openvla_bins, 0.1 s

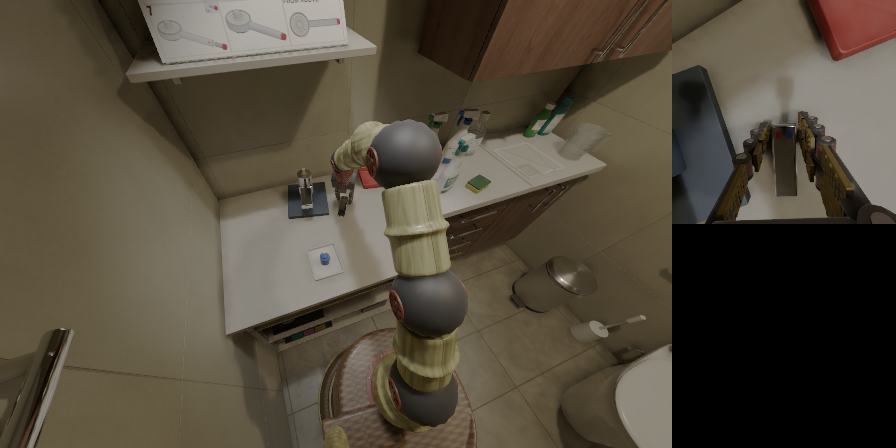R 38 -119 1005, 5 34 94, 98 14 -11, 41. Base. Camera 752, 0 -61 -79

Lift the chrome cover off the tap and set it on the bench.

128 126 125 128 128 128 104 128 128 128
